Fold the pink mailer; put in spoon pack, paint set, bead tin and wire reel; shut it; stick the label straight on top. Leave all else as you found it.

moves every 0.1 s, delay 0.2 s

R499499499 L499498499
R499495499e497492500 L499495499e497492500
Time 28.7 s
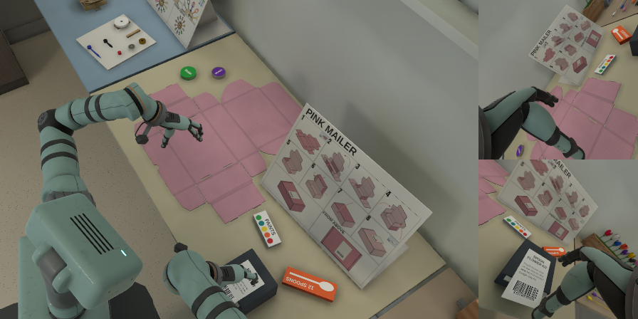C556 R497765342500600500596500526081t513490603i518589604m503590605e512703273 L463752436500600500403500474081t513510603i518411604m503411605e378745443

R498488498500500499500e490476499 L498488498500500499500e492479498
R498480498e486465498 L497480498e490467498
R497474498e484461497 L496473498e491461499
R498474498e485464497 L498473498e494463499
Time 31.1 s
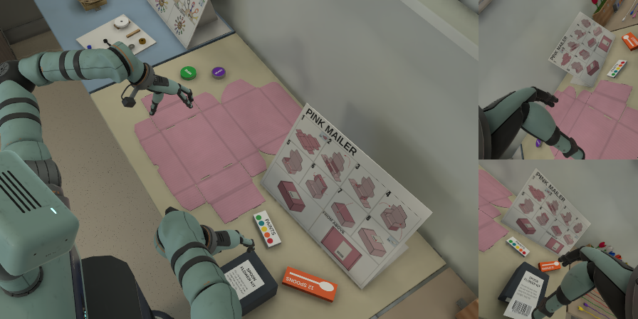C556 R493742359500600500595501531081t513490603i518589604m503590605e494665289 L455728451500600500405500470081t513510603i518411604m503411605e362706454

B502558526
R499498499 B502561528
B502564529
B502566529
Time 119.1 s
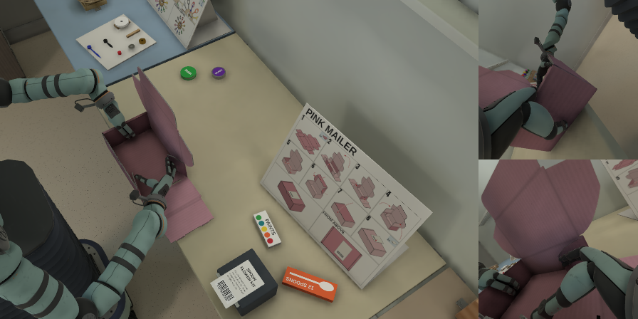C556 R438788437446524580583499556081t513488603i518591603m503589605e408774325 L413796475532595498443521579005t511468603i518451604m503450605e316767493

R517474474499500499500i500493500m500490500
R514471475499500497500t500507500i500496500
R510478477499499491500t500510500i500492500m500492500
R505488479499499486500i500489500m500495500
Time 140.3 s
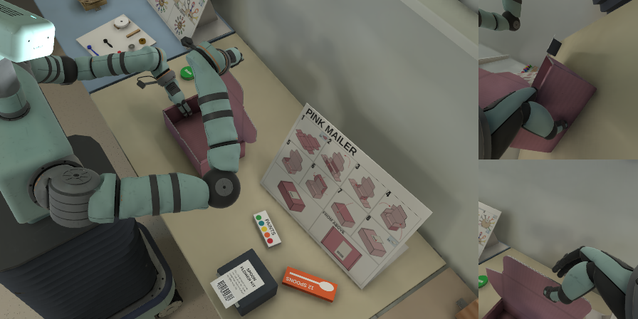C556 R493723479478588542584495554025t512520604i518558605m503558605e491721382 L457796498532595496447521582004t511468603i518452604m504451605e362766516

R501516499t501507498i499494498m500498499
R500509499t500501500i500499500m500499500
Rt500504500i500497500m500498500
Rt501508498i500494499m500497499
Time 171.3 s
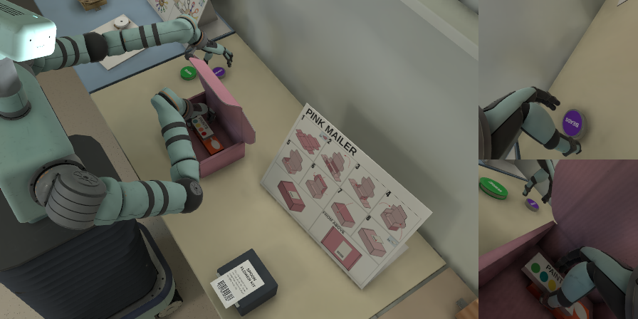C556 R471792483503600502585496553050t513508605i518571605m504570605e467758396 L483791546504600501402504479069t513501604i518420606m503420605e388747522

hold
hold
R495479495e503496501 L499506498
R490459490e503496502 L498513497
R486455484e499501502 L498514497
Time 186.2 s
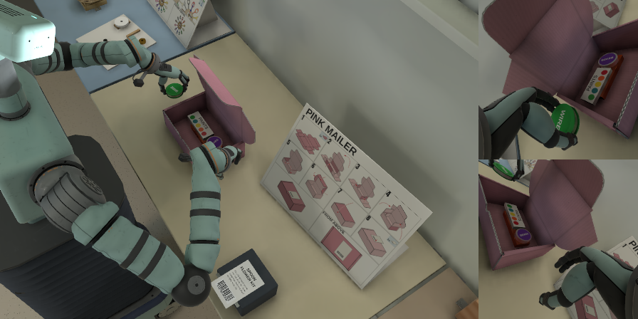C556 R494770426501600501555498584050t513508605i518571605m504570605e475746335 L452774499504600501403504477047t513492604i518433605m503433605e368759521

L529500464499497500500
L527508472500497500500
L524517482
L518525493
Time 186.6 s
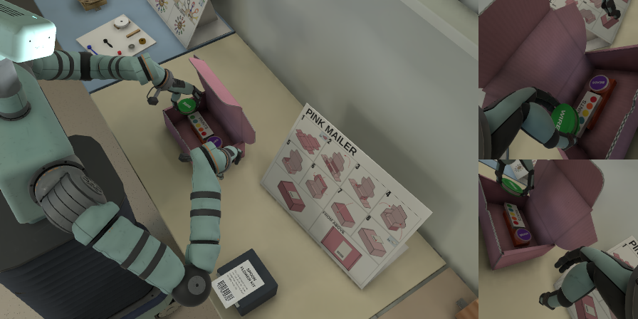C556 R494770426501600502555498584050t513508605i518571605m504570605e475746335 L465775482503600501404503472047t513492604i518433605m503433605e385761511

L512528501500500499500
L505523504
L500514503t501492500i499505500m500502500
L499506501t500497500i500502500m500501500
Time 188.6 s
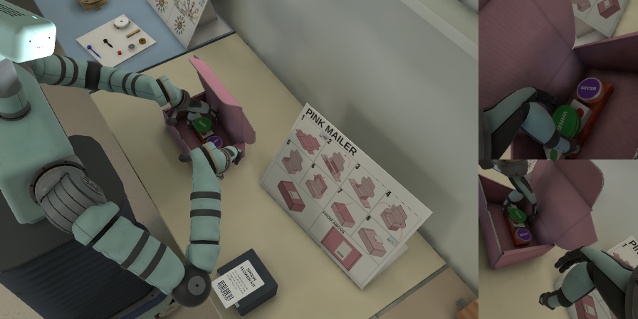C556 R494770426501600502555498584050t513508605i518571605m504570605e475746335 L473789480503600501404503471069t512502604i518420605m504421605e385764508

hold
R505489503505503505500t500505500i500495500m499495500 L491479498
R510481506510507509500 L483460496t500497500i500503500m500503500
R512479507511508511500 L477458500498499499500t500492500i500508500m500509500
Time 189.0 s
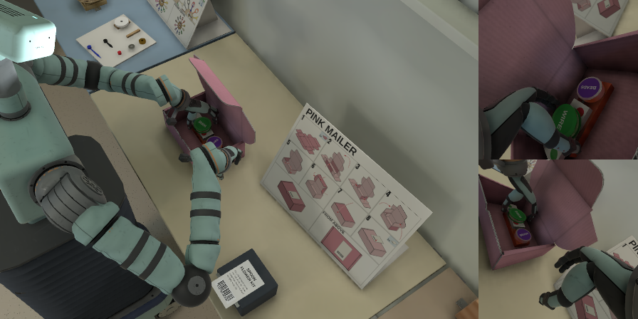C556 R495769427497600505557498582049t513509605i518570605m504570605e475746335 L471785480503600501404503471069t512502604i518420605m504421605e385763508

R512479507511508511500t500507499i499496499m500497499 L474462507494498498500t500488500i500512500m500512500
R511478507511508511500t500501500i500499500m500499500 L476467521490497496500t500488500i500512500m500511500
R511479507511508511500 L480470534486495495500t500496500i499502500m500501500
R512480507511508510500 L483472539484495494500t501486498i499508499m500504499
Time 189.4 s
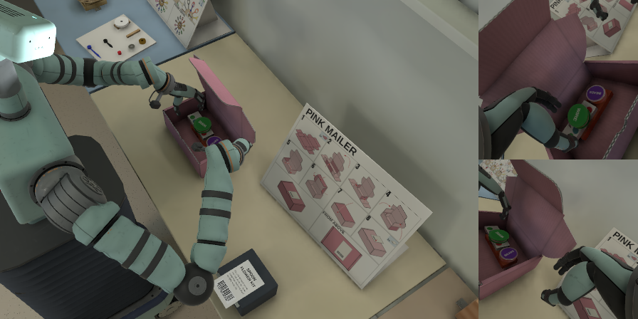C556 R500760430482596523567495574037t513515604i518564605m503565605e476744335 L462769483507599493405505468048t513491605i518431605m504431605e380763513

R512480507511508510500 L484472540484495494500t500498500i500502500m500502500
R511479507511509511500e501504507 L483472539484495494500t500492499i500507499m500504499
R511480506511509511500 L484473538484495493500t500503500i500499500m500501500
R511480506512508511500 L487474537484494493500
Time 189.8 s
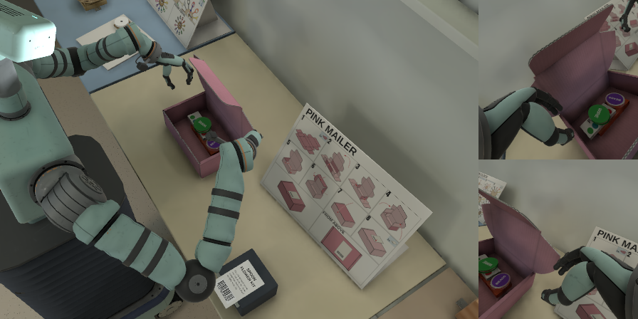C556 R506751434470586541577496564039t513514605i518565605m503565605e477744337 L455756500518593469408504460037t513484604i518436605m504434605e367760521

R511482508511508510500 L492475536484494494500t500504501e487497506
R514490514508506508500 L505478531484495494500
R515498519506504505500 L518484526484495494500
R510500514 L530492519488495495500
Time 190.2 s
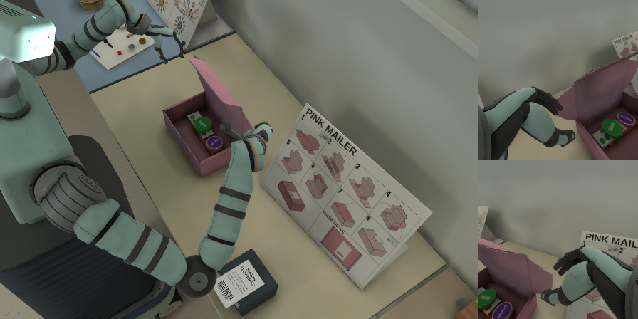C556 R511744439463573557584499555039t513514605i518565605m503565605e478745341 L453746515530581449412502452040t513487605i517435605m504435605e361758524

R502500504501501501500 L534500513492497496500
R499499499 L521502505e520503492
L506500499500499499500
hold
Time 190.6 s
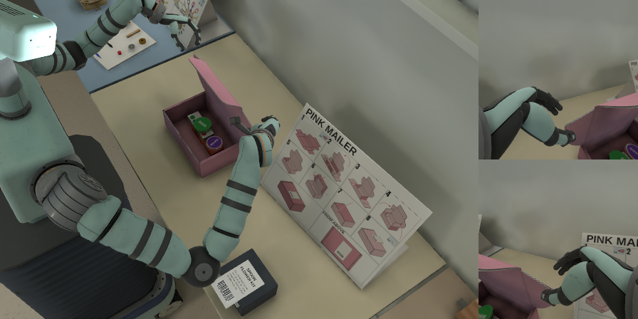C556 R514744443462571560585500553039t513514605i518565605m503565605e479746345 L465744522537571439415500448040t513487605i517435605m504435605e370757522

hold
hold
hold
R500498499 L500499499
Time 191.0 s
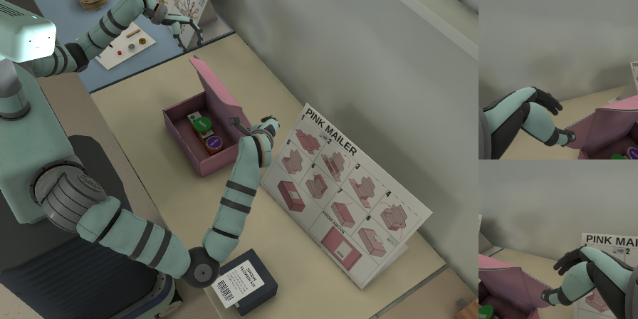C556 R514744443463571560585500553039t513514605i518565605m503565605e479746345 L465744521538571440415501447040t513487605i517435605m504435605e371758522

R500498499
L499499499
hold
hold
hold
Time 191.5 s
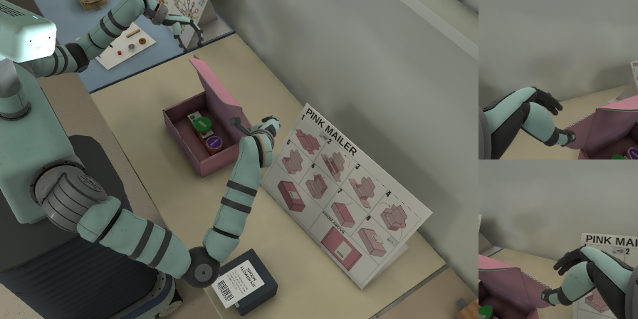C556 R514744443463571560585500553039t513514605i518565605m503565605e479746345 L466744521538571440415501447040t513487605i517435605m504435605e371758522

R496504504t500505500i500495500m500495500 L501503495t500494500i500505501m500505501
R493509509 L504509491i500510501m500510501
R492510511i500495500m500495500 L505511490t500494499i500507500
R493510510t500505500i500495500m500494500 L505511489t500494500i500506500
R493511510t500505500i500495500m500495500 L504511489500499500500t500495500
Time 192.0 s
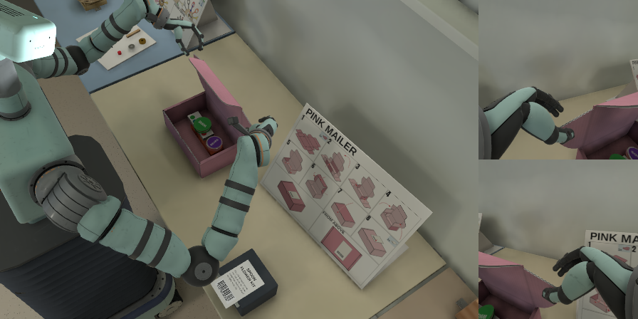C556 R512748446463571560585500553030t513518605i518561605m503561605e479749347 L467748518538571440415501447028t513482605i517442606m504442606e371760519

R493510510 L504509490i500502500
R495505506t500504499i500497499m500498499 L502505494t500498499i500503499m500501499
Rt501510497i499493498m500496498 Lt500499500i500501500
Rt500502500i500499500m500499500 Lt500499500
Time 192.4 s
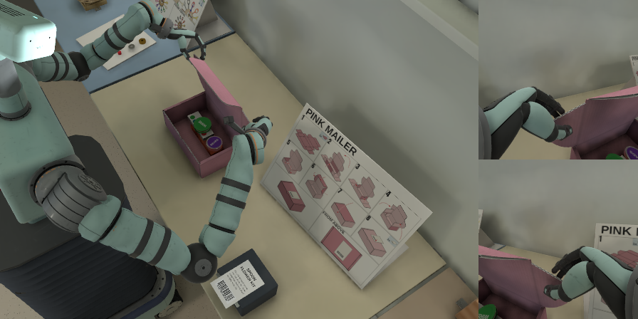C556 R510752450463571560585500553020t513523604i518555605m503555605e477752349 L469753514538571441415500447020t513477604i517445605m504445605e372763516

Rt500505499i500496500m500498500 Lt500498500i500502500m500502500
Rt499499501i500499501m500497501 Lt500495500i500506500m500504501
Rt500502501i500497501m500496501 Lt500495500i500506500
Ri500496500m500496500 Lt500495500i500506500m500505500
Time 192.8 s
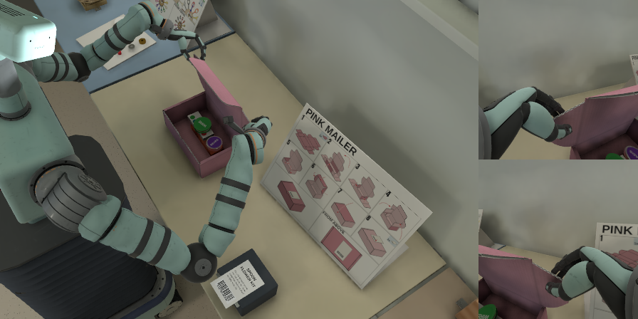C556 R510752450463571560585500553013t513527604i518552605m503553605e477752349 L469753515538571441415501447016t513476604i517447606m504447605e372763516

Rt500503501i500495500m500495500 Lt500495500i500506500m500506500
Rt500505500i500494500m500494500 Lt500495500i500506500m500506500
Rt500505500i500495500 Lt500495500i500506500m500505500
Rt500506500i500494500m500494500 Lt500495500m500505499
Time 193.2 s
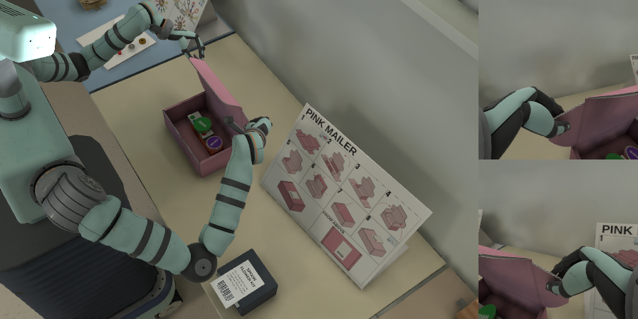C556 R510752450463571560585500553005t513529605i518547606m503548605e477752349 L469753515538571441415501447004t513470605i517454606m504453606e372763516

Rt500506498i500496498m500498499 Lt500498500m500501499
Rt502517493i499489495m501495497 Lt501487495i499510496m500504497
Rt503528485i498483490m501492494 Lt503476488i499516492m500507496
Rt504530483i498481490m501490494 Lt504468482i498521489m500510495
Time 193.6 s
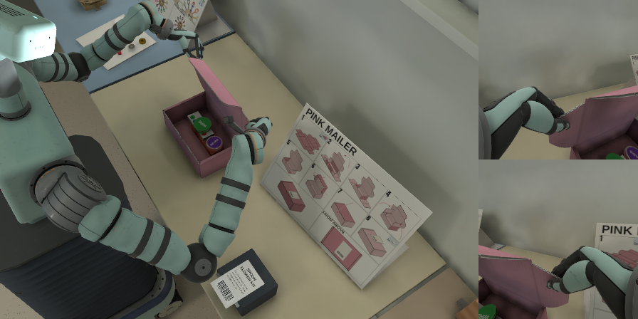C556 R510752450463571560585500553000t513532605i518544605m503545605e477752349 L469753515538571441415501447000t513468605i517457606m504456605e372763516

Ri498480489m501489494
R498498499 L498498499500499500500i499522488m501510495
R497498498501507500500i498480489e495507500 L497498498499493499500
R495499497502515500500t504529484 L495498497498486499500
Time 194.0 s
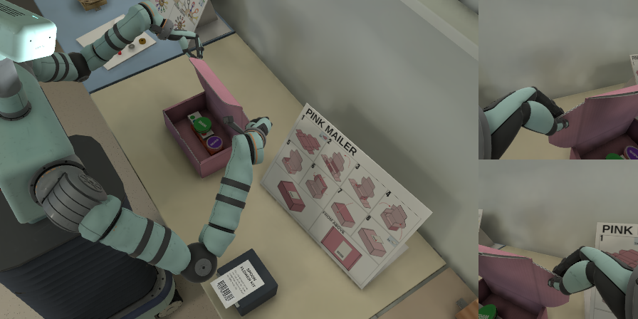C556 R510752450463571560585500553000t513534604i517543605m508544605e477752349 L469753514538571441416500446000t513467604i518457606m502457605e372763516

R493499496502518500500 L493498497498482499500e496513486
R493499496501518501500 L493499496499481498500
R493499497502518501500 L494499495499481498500
R493499497503518500500t505529484i498481490m497488493 L494499495498482498500
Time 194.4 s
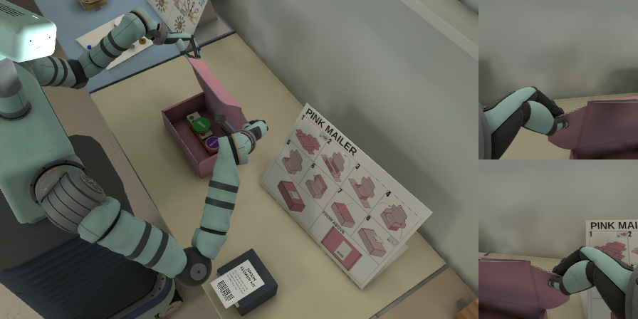C556 R508752449478569569595500530000t513534604i518543605m508545605e473757349 L468753514554569451432501427000t512467604i517458605m503456605e369769511

R491499497503518500500 L493499494498482498500
R490500497503518501500 L493499493498482497500
R489501497504518500500t508529484m502488493 L493500491498482496500i498521489m501513493
R488501498504518500500 L493500489498483496500
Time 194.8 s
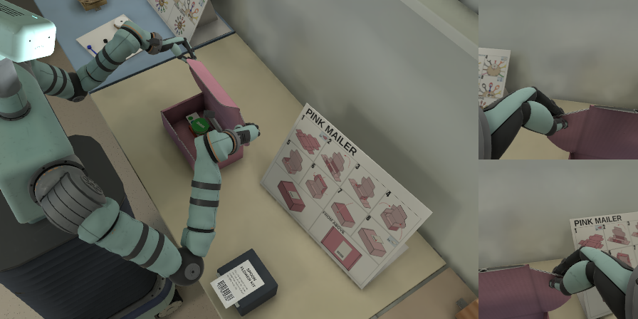C556 R505752448501565576600499499000t510534604i517542605m500546605e467764353 L465753511570564468458501409000t511466604i517458605m503454606e370774501

R487501500505516500500 L494500487498484496500e501509479
R486501502505514500500 L496500487499485495500e500505488
R485501505505514499500 L498500486499487495500t508472485m497514492e500503491
R486500507505514499500 L500500484499487495500e503502492
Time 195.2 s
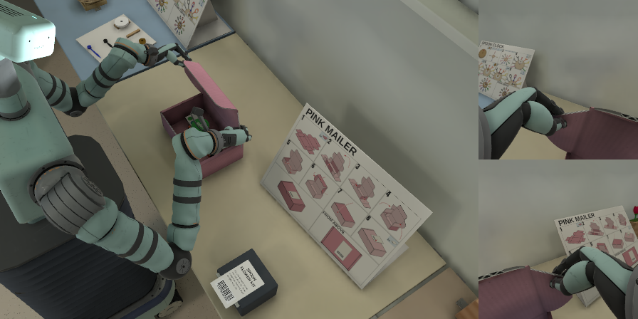C556 R501752447519559578597499477000t510535604i517543605m500546605e459772360 L463753508579560484479500402000t510465603i518457606m507454606e369779492

R486500508504513499500 L501500484499487495500e505501493
R486501509504513499500i499479488m503491496 L502500484500488495500i497523487e507501492
R487500510505513498500 L503500484500488495500e510501486
R487500511504512498500 L504500484500487495500e512501480
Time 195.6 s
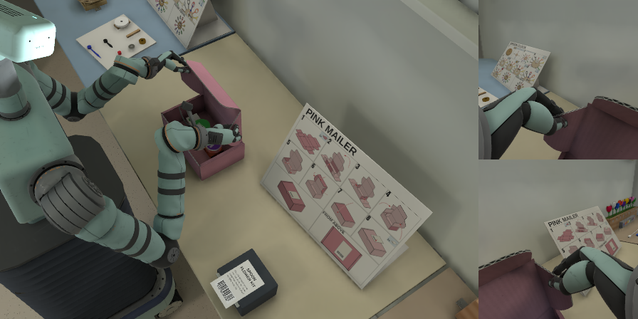C556 R497753449537554576590500456000t513534604i517545606m502543604e450778370 L463753503585553500500500400000t512465604i518456606m507455605e371780488

R488500512504511498500 L506499484501488496500e513500479
R489500513504510498500 L507499485501490496500t506470483e513499481
R492500511502505498500t502528484i498477487 L506500489500495497500e509499489
R496499507501500499500
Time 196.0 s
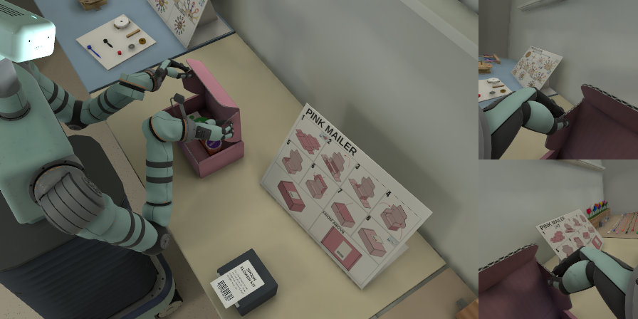C556 R493753452554547570579500439000t516535604i517546606m503545605e443779380 L464753499586547519521501402000t515466604i518455606m507455605e376780479

R497499505t500526486i498476488m501489495 L503499495
hold
hold
R491505500501497499500 L497504491501503499500t503471484i497525487
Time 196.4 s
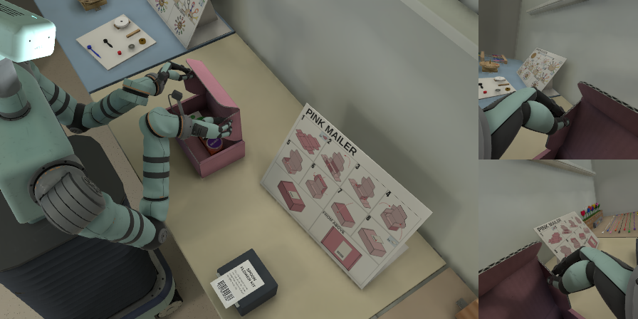C556 R493753453556546568577499437000t517535604i518547606m502545605e442779381 L465753498586546521523501403000t516466604i518455606m507455605e376780478

R486509495502498497500t499526486 L492509486502503497500
R484510493503498497500 L490510485502504496500
R484512494503497497500 L490512486502504496500
R485514495502497497500 L490514487502503496500e480504507
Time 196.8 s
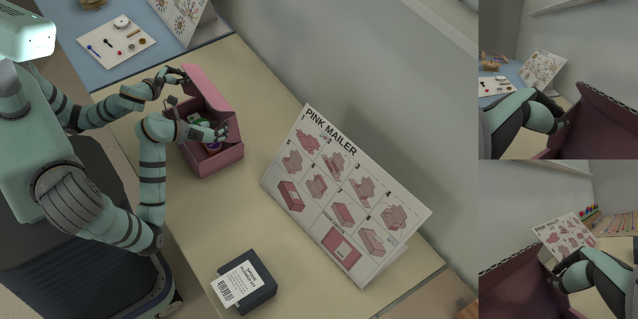C556 R488756449559542569577498436000t516535604i518547606m501544605e439781375 L460756494588541522523503403000t516466604i518454606m507455606e370782478

R486515496502497497500t498526486i497475487m503489494 L490515489501503497500e480503508
R488517496502497497500 L491516491501504498500
R490518495501496498500e490503478 L492517493502505498500
R491519495500495498500t497526486i497474486e486503477 L492519495502505499500e477501507
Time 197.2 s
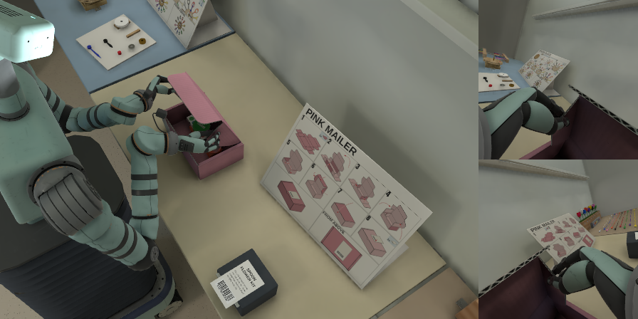C556 R483761446561536571577495437000t516535604i518547606m504545606e437783366 L456761491591536522522504403000t516466604i518454606m507455606e361784481

R493519495500494497500e488502477 L493519496502505499500e476501501
R494520496500495497500e489501478 L493519496502505499500e476501499
R494521496500495498500e489500481 L494520496502505499500e477501498
R495521498501496498500e488500483 L496520497502504498500e480500496
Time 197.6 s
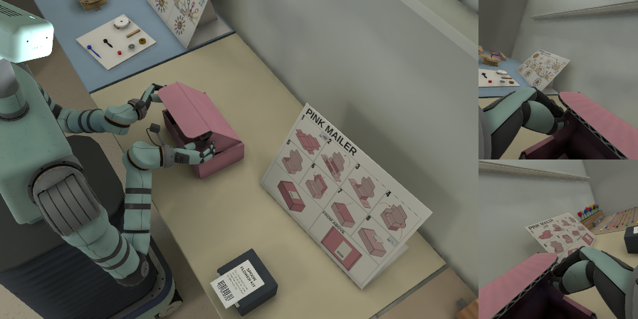C556 R480768443559531574580492440000t515534604i518545606m505544606e431784356 L451768490593531520518508402000t516466604i518455606m507456605e351784481

R496520499501497497500i498477487e488500487 L497519497502504498500e483500495
R497513500e492500492 L498512497
Re498500497
R499503502
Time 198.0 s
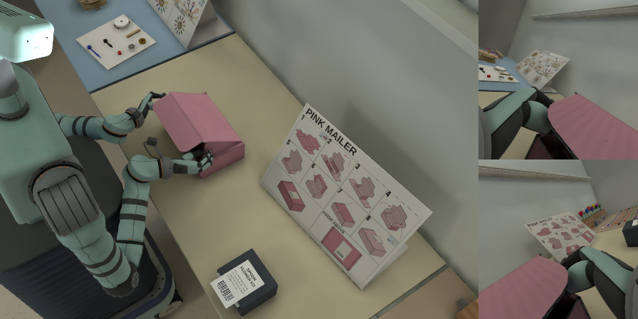C556 R479775441559527576581490442000t514533604i518544605m505544606e426784351 L449775489595527518515510402000t516466604i518455606m507456605e344784479

hold
Lt501477489i498519491m497511494
Lt500492497i499507497m499503498
Lt500501500i500499500m501499500
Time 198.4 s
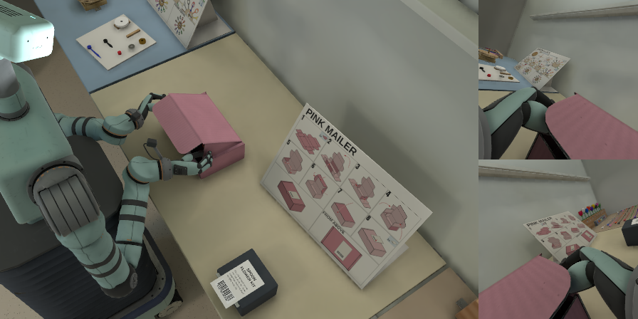C556 R479775441559527576581490442000t514533604i517544605m505544605e425784351 L449775489595527518515510402000t516467604i518455606m505456605e344784479

L501500499t500501500i500499500m504496501
Lt500501500i500499500m503496501
Lt500502500i500499500m501496501
Lt499506500i500494499m501494500
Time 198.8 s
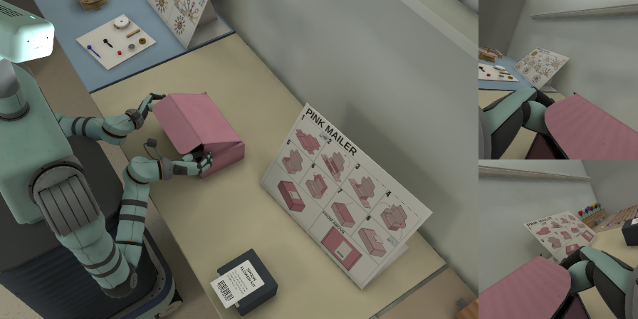C556 R479775441559527576581490442000t513533604i517544605m505544605e425784351 L449776489595528517514510402003t516469605i518452607m506454605e344784479

Lt498511500i500489498m500491500
Lt498510500i499485498m499491500
Lt498507500i499488498m498493500
R499501501499498501500t500529485 Li500496500m497496500
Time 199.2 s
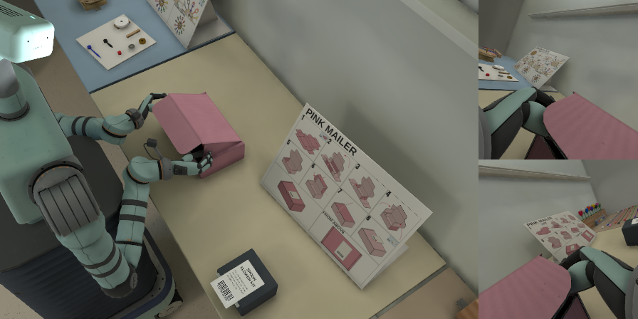C556 R479775442558527576581490442000t513533604i517544605m505544605e425784351 L450776489595528516514510401020t515477605i518443605m507445606e344784480

Li500502501
hold
hold
Ri498479489 Lt499500500
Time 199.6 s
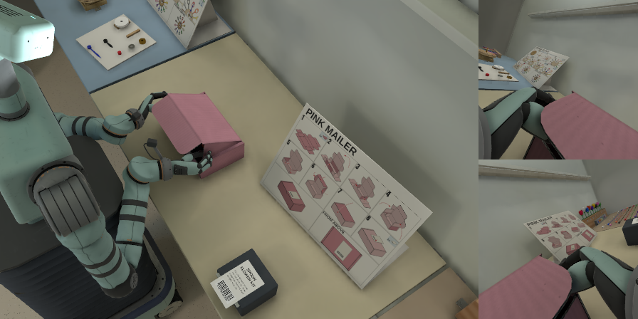C556 R479775442558527577581490442000t513533604i517544605m505544605e425784351 L450776489595528516514510401027t513480605i517440606m504441606e344784480

hold
L497498500
L486496498e486501489
L475493498e472500479
R499501501 L471491503e467497480
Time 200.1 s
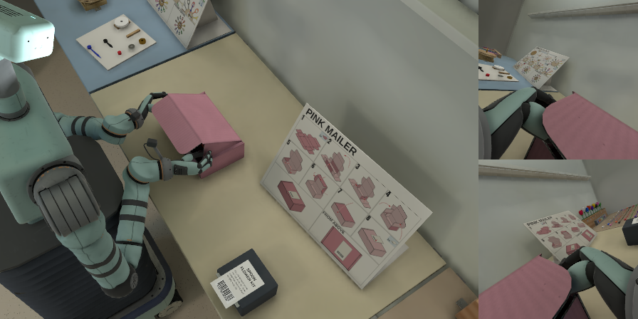C556 R479775442558527577581490442000t513533604i518544605m505543605e425784351 L447775489594529516514510401027t513480605i517441606m504441606e341784478

L474492510500501500500e469495486
L488494520500507500500e477494504
L502494527500513500500e487492529
L510492528501516500500e494488548
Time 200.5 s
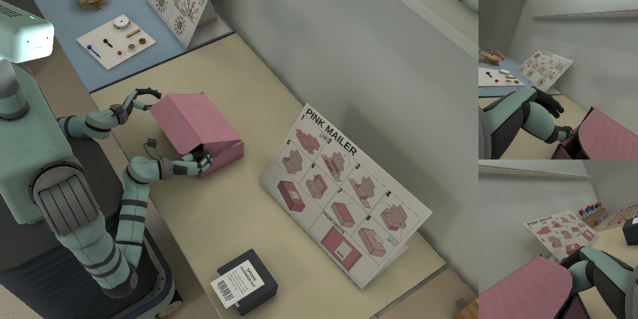C556 R478775442558527577581490442000t513533604i518544605m505543605e426784351 L438773493595529511508510401027t513480605i517441606m504441606e328783474

L513491526501516502500t500502500i500498500m500498500e499484556
L513488519502515505500t500508500i500493500m500492500e505481553
Rt501529484i497480489 L512484511503513508500t500513500i500488500m500487500e511481548
L511481504505510512500e519482543
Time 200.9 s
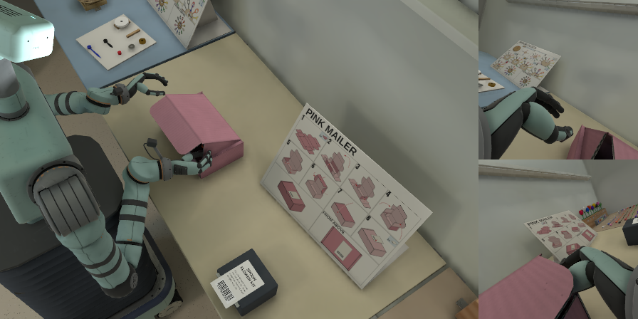C556 R478775442558527577581490442000t513533604i518544605m505543605e425784351 L443769503594532488484511402031t513482605i517439606m504439606e328776496

L511479499506508515500e526483537
L512478496506508516500e531483532
L511478495507508515500e534483528
L511479495507508515500
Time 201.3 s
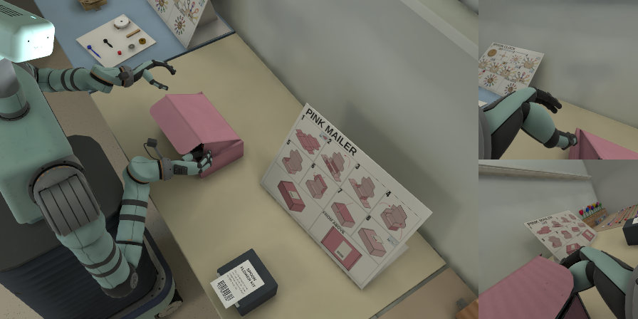C556 R478775442558527577581490442000t514533604i519543605m505543605e425784351 L448761504583552479468514406052t512493605i517429606m504428606e338768513

L511479495507508516500
L511480494507508515500
L511481491508508514500
L510483486510507512500
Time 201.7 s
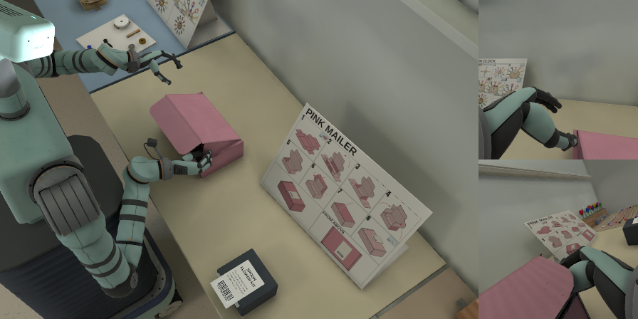C556 R478775442558527577581490442000t514533604i519543605m505543605e425784351 L453753502566572477454515413052t513493605i517429606m504428606e355761522

L509487481511506509500e536487503
L508491475513506506500
L506494471515506503500
L505496466516506501500
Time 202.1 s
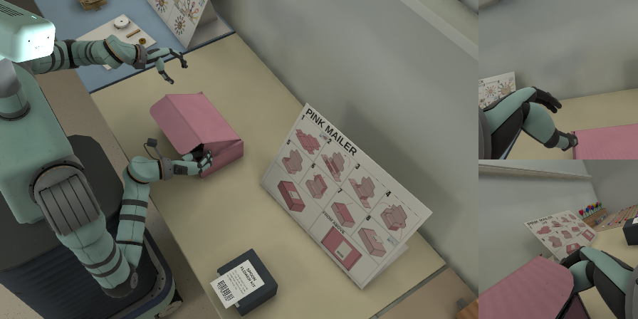C556 R478775442558527577581490442000t514533604i519543605m505543605e425784351 L457748494552584485443522421052t513493605i517429606m504428606e371756523

Rt501523490i497485493m499492496 L505498462517505500500
Rt500508497i499495498m499498499 L505500461517505499500e530503480
Rt500499500i500501500m500501500 L504500461517506499500e528501480
Rt499499500m501502500 L504501460517506499500e527501477
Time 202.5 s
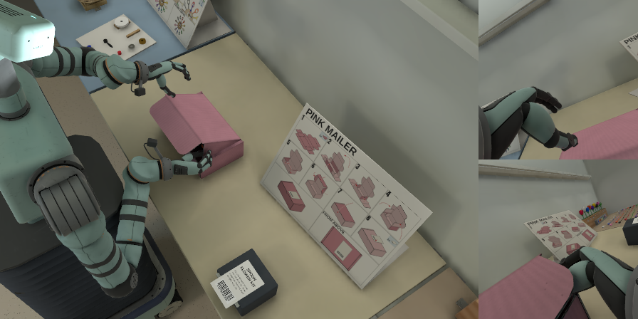C556 R478775442558528577581490443000t515532605i520544605m505542605e425784351 L459748479551586504437541434052t513493605i517429606m504428606e385757515

Rt499499500i500502500m501503500 L504501463516505499500e524500478
Rt499498499i500502499m501503500 L502500478510503499500
R498499498t499495499i500506499m500507500 L499499493
R491496490t499489499i501514499m500512500e485501492
